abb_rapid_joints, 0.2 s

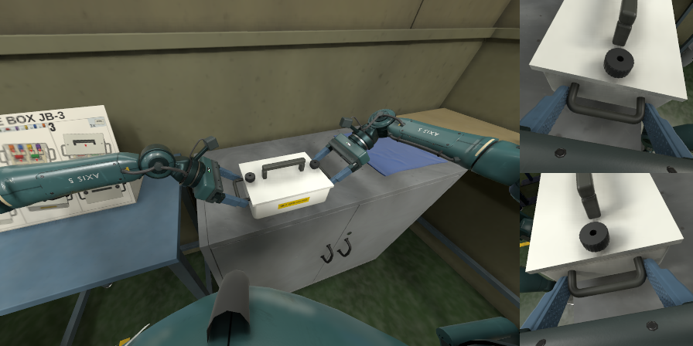R joints 84 58 -90 76 -43 79 -89, 494 -248 95, -13 74 -66, 98 18 0, 89. L joints 86 44 -96 111 -79 36 -22, 449 8 94, 13 -75 -65, -98 -17 0, 89. Torso joints 411. Base. Head -7 41. Camera 114 -10 446, 75 -9 -66, -12 -99 0
T_ROB_R: MoveAbsJ [83.5,57.6,-90.1,76.4,-42.7,79.3,-89.4], vmax, fine, tool0;
T_ROB_R: g_MoveTo 89.2;
T_ROB_L: MoveAbsJ [86.1,44.0,-95.6,110.6,-78.8,35.7,-22.2], vmax, fine, tool0;
T_ROB_L: g_MoveTo 89.3;
Set_torso [410.9];
Set_base [0.0,0.0,0.0];
Set_head [-6.9,41.3];

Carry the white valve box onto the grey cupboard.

T_ROB_R: MoveAbsJ [83.7,56.9,-90.0,75.9,-42.6,79.2,-89.1], vmax, fine, tool0;
T_ROB_R: g_MoveTo 78.7;
T_ROB_L: MoveAbsJ [85.7,44.9,-94.9,110.4,-77.5,36.1,-24.1], vmax, fine, tool0;
T_ROB_L: g_MoveTo 78.6;
Set_head [-7.1,41.3];
